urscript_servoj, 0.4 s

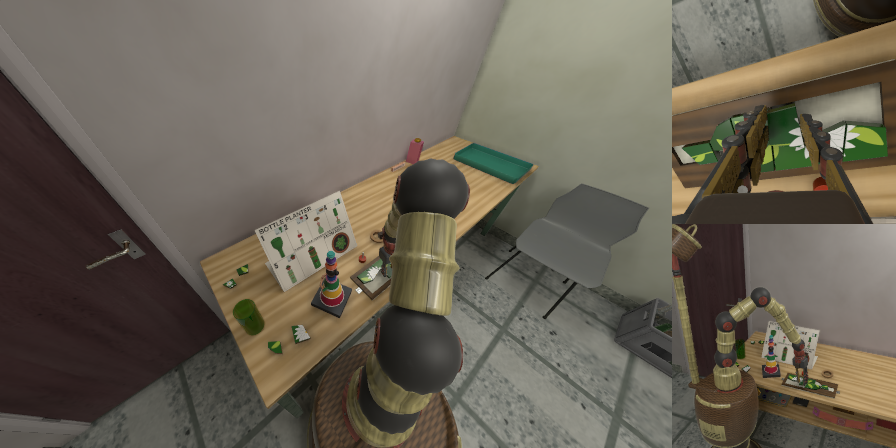R joints 52 5 42 103 -14 24 154, 309 -401 57, -1 -15 -99, 24 96 -14, 39. Torso joints 176. Base. Camera 37 134 891, 54 -46 -70, -64 -77 0
servoj([0.9111, 0.0923, 0.7315, 1.7993, -0.2398, 0.4126, 2.6919])
rq_move(180)
set_torso([0.176])
set_base([0.000, 0.000, 0.0000])

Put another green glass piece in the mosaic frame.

servoj([0.9089, 0.1095, 0.7422, 1.7865, -0.2496, 0.3983, 2.7043])
rq_move(187)
set_base([0.000, 0.000, -0.0001])
